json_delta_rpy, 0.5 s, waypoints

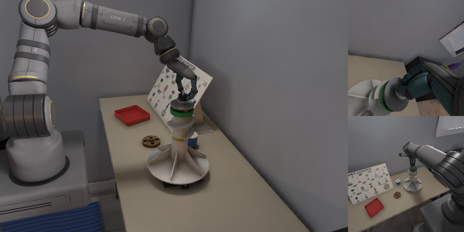R 495 77 303, 2 0 -100, 64 -77 1, 12, tips 23 27 103, 17 49 104, 3 54 104. Base. Camera 193 -678 657, 30 83 -47, 95 -31 5

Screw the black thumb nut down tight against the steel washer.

{"arm": {"position": {"x": -4.3, "y": -0.9, "z": 2.4}, "rotation": {"roll": -0.2, "pitch": 0.7, "yaw": -0.4}, "grip": 0.42, "thumb": {"thumb_x": -12.1, "thumb_y": -15.5, "thumb_z": 0.8}, "index": {"index_x": -0.1, "index_y": 12.3, "index_z": 1.0}, "middle": {"middle_x": 0.1, "middle_y": 10.1, "middle_z": 0.8}}, "base": {"forward": -0.2, "left": 0.1, "turn_left": 0.0}}
